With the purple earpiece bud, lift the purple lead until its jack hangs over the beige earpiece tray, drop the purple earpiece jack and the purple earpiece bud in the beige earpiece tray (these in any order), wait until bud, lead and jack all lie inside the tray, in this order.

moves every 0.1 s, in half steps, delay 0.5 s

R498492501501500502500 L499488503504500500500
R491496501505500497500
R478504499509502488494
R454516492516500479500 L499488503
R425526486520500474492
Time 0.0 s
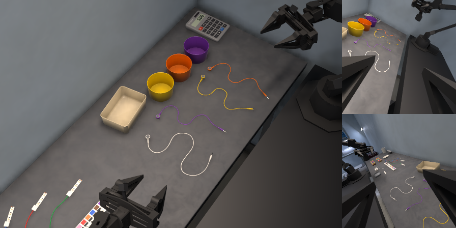C555 R567724472412516455455503589066 L489736367557532576582478448066

R401536482520500474500
R384544480520500474494
R376550482520502474500
R373554484520502474494
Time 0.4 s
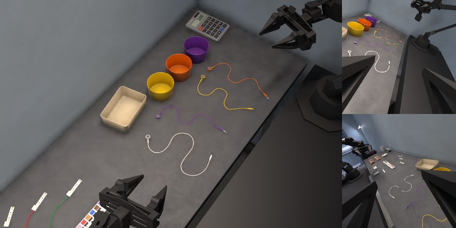C555 R566726472413520456456505589060 L489736367557532576582478448066

R373558484520502474500
R373560484521502476494
R373562482521502476500
R376566482521502476494
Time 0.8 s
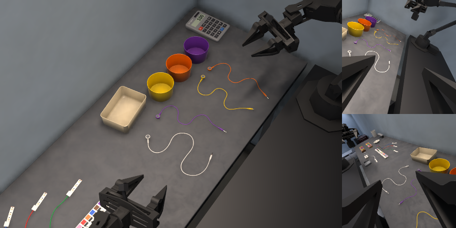C555 R553733469417536457456504590048 L489736367557532576582478448066

R378568481521502476500
R380572482521500476500
R383574483521500476500
R387576481521498476500
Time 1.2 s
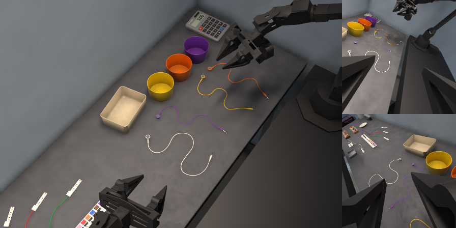C555 R532746465425555463457503590036 L489736367557532576582478448066

R397572482521498476500
R410564485522498478500
R427548490520498479500
R445530493520498479500
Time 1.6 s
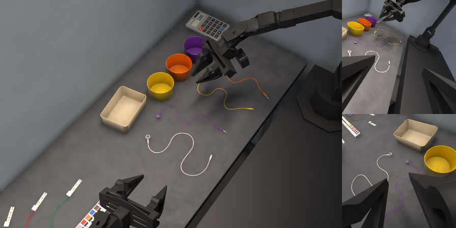C555 R517758463434569469459501591030 L489736367557532576582478448066

R462512494516498484500
R475496496511498491500
hold
hold
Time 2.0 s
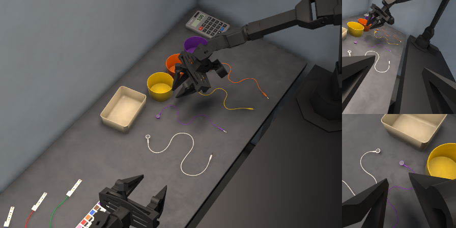C555 R500774460448583478460499592030 L489736367557532576582478448066

R484480496
R476486491503496505500
R466498485504494507500
R452518477507492508500
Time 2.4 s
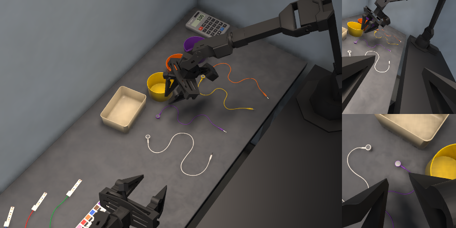C555 R496779459458590484459497591030 L489736367557532576582478448066

R441536474507492508500
R442546476508492509500
R451546480508492509500
R464534486508492509500
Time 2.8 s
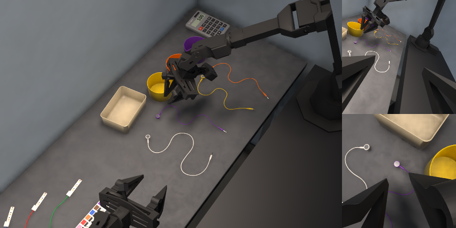C555 R495780460459590485459496591030 L489736367557532576582478448066

R472518488
R477500493505494509500
hold
hold
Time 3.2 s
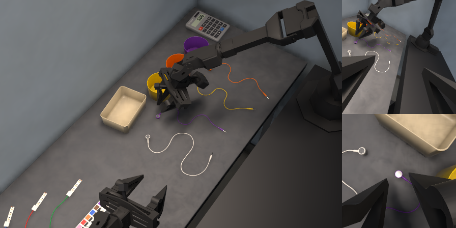C555 R489789456459590487455493589030 L489736367557532576582478448066

hold
R485484495
R485490495
R486494496
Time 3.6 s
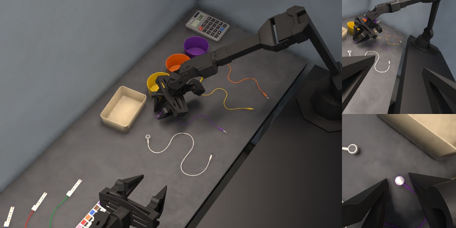C555 R487795456459590488453490588030 L489736367557532576582478448066

R488496495
hold
hold
hold
R491486496500498504470
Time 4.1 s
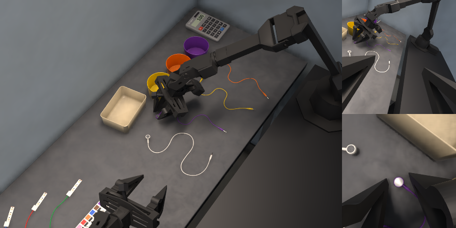C555 R487796456458590489453489587030 L489736367557532576582478448066

hold
hold
hold
R491484496
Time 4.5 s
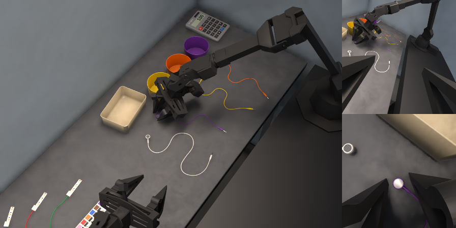C555 R487797456458590489452489587030 L489736367557532576582478448066

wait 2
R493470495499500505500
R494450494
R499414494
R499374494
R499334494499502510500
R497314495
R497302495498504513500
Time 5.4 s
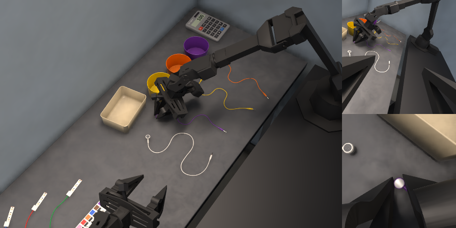C555 R487797456458590488452489587013 L489736367557532576582478448066

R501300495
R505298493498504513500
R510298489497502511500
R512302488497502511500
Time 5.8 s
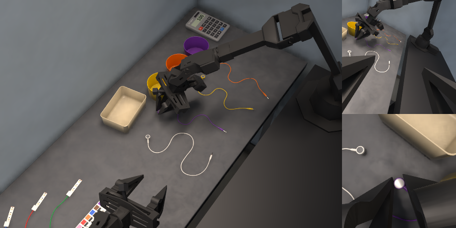C555 R489788455460591488452490587014 L489736367557532576582478448066

R515310486497502511500
R516322488498504513500
R517334490498504513500
R519350489
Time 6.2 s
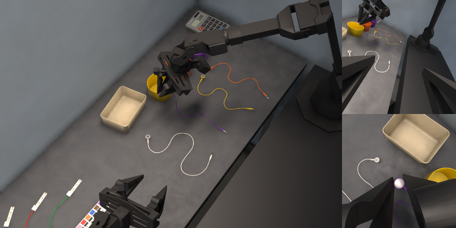C555 R490765455459590488455491589013 L489736367557532576582478448066

R519364489497502511500
R517380490495502512500
R517394490495504512500
R514408492
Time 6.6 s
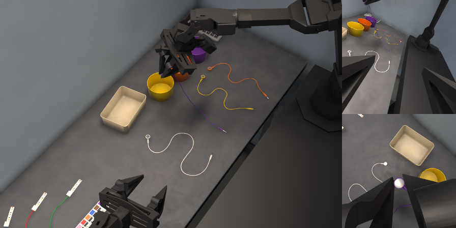C555 R493741455458590488457492590013 L489736367557532576582478448066

R512416493495504512500
R507422491496504516500
R500422493493504523500
R491408493490504531500
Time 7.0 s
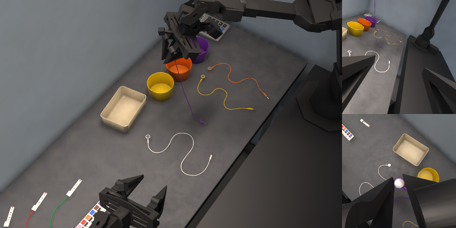C555 R495726454458590487459493591013 L489736367557532576582478448066

R480388493488504539500
R470372497487506545500
R462362499486506548500
R452368498486506548500
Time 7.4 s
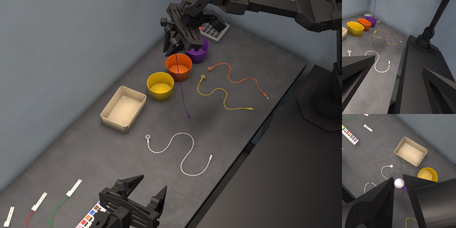C555 R496719454457589487461495592013 L489736367557532576582478448066

R440388496485506546500
R424420493483504542500
R416442491483504542500
R410454493485504541500
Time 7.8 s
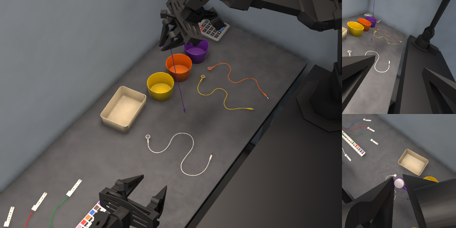C555 R493711452446582483463495593013 L489736367557532576582478448066

R405460493485504541500
R410464493483504542500
R416464491483504542500
R426462492483502542500
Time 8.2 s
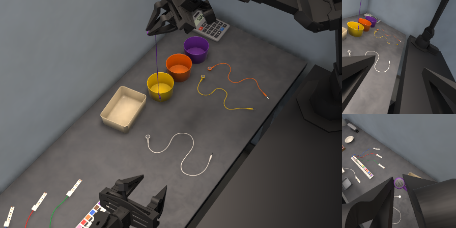C555 R484696450429567479467494594013 L489736367557532576582478448066

R438462493485502541500
R452462493486502536500
R465460495489502532500
R476468495492500526500
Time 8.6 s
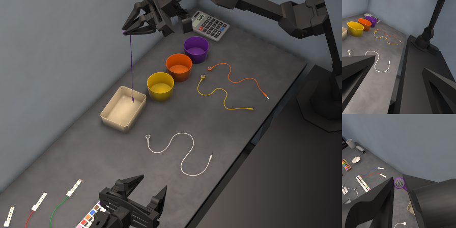C555 R468694449417551475469496595013 L489736367557532576582478448066

R486468496494500522500
R495472496496500516500
R499478498
hold
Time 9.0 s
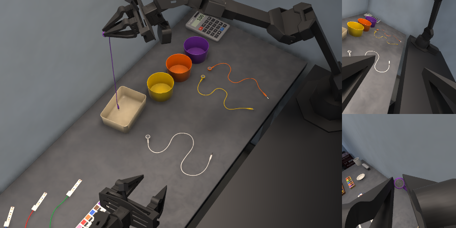C555 R457693447409532473471499596013 L489736367557532576582478448066

hold
hold
hold
hold
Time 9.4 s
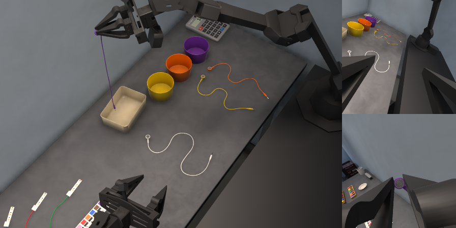C555 R453692447406522472471499596013 L489736367557532576582478448066

hold
hold
hold
R505490497500500500500
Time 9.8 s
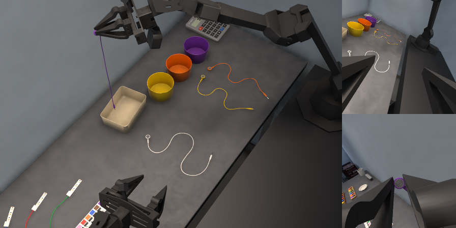C555 R453692447406521472471499596013 L489736367557532576582478448066

R507506496503500494500
R506532494505500488500
R505552493505498485500
R507570491506498483500
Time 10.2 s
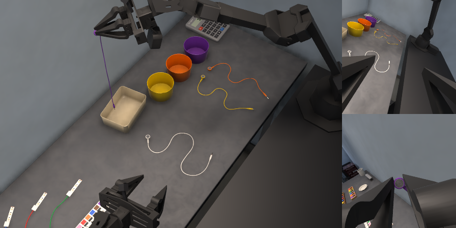C555 R453692447406521472471499596013 L489736367557532576582478448066

R510574497506500483500
R515572510506502483500
R522558526506504487500
R530538547506508490500
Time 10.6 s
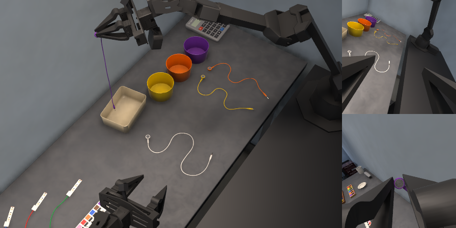C555 R453695447407525473472499596013 L489736367557532576582478448066

R537516571506512490500
R538504589506514490500
R538504592506514490500
R530516575506512490500
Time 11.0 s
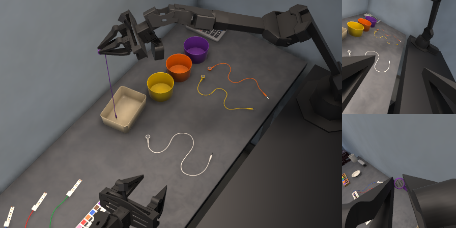C555 R452710448411536474472500596013 L489736367557532576582478448066

R519528549503508489500
R503534510503502489500
R489540477504498486500
R476554451504494484500
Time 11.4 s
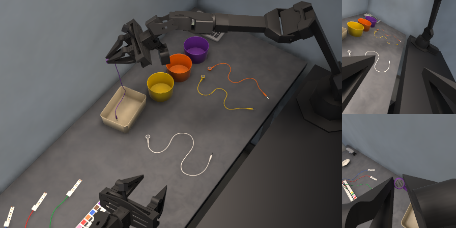C555 R456726455416549478475500597013 L489736367557532576582478448066

R467546431505490485500
R462540423506486487500
R462540427506488487500
R468546445506490487500
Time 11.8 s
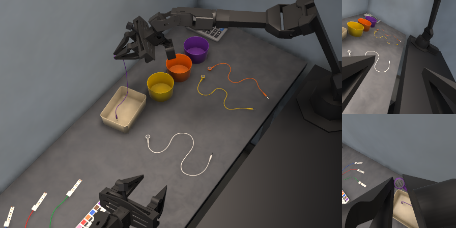C555 R459734464419557484480500598013 L489736367557532576582478448066

R475552461506494487500
R484556481505498488500
R492558498505500488500
R497560511505502488500
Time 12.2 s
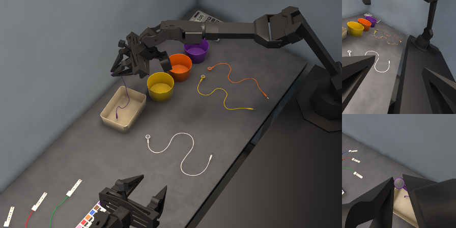C555 R455748457428567483477500597013 L489736367557532576582478448066

R501560518506502487500
R503560521506504487500
R501556522505504488500
R499550522504504491500
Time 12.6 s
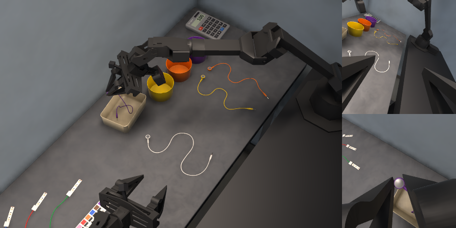C555 R452761450437575482473500596013 L489736367557532576582478448066

R497540518
R495524515502502499500
R493508511
R493502509
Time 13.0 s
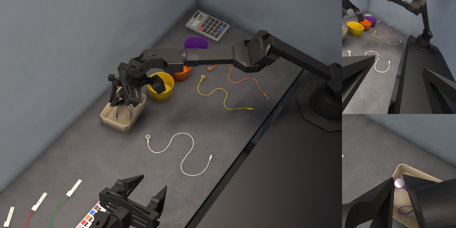C555 R453774451444581484473500596013 L489736367557532576582478448066

hold
hold
hold
hold
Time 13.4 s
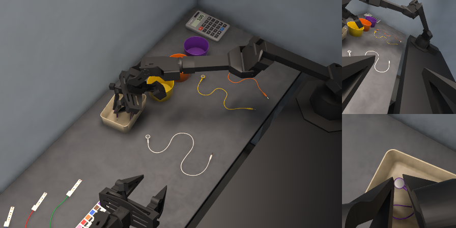C555 R454787453451586487474500597013 L489736367557532576582478448066

hold
hold
hold
hold
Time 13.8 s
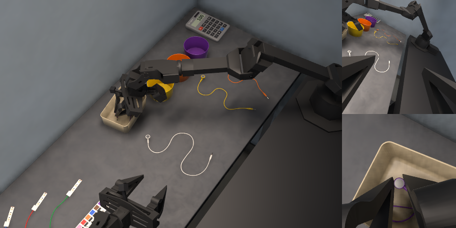C555 R455790453452587487474500597013 L489736367557532576582478448066

R489470509500502507513
hold
hold
R491460508
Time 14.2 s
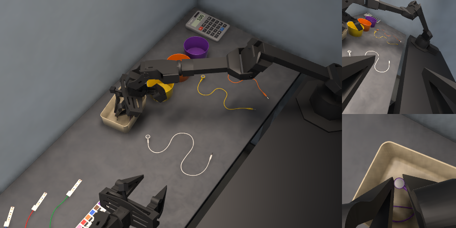C555 R455790453452587487474500597013 L489736367557532576582478448066

R492448507501502506500
R498420508
R505384509501502506507
R512342512
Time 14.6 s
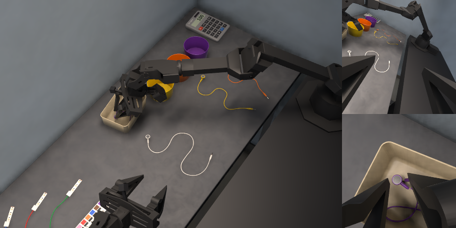C555 R454790453452587487474500597026 L489736367557532576582478448066

R519312517500500512516
R530312524501502509500
R539324531500502507511
R542344531
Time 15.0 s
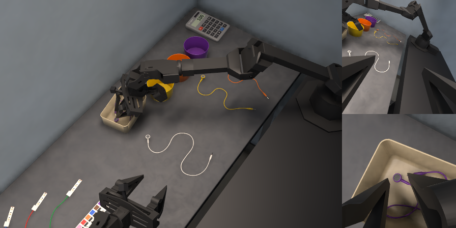C555 R455791454454588487474500597026 L489736367557532576582478448066

R542364531500502507511
R536388525
R527408522501500506500
R518426515
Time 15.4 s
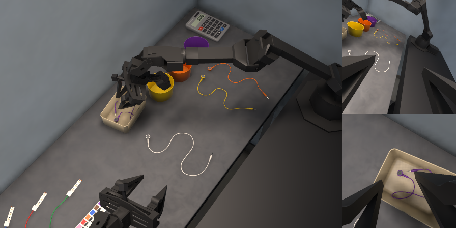C555 R459774454454588487474500597044 L489736367557532576582478448066

hold
hold
hold
hold
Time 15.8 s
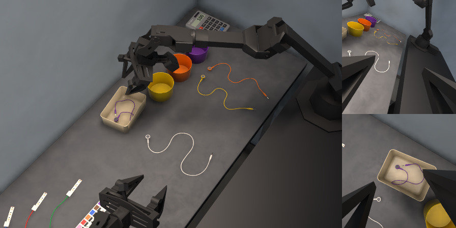C555 R465760458455589488475501597066 L489736367557532576582478448066

hold
hold
hold
hold
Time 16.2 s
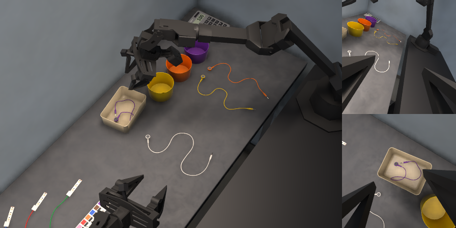C555 R467756460456589488474501597066 L489736367557532576582478448066

hold
hold
hold
hold
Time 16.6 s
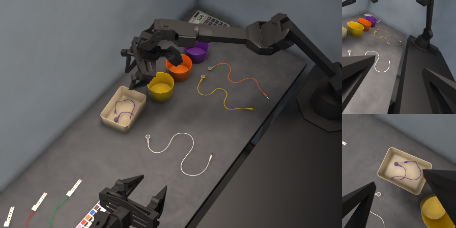C555 R467756460456589488474501597066 L489736367557532576582478448066

hold
hold
hold
hold
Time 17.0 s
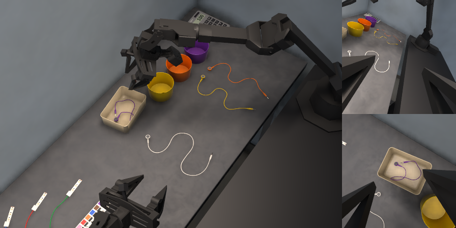C555 R467756460456589488474501597066 L489736367557532576582478448066

hold
hold
hold
hold
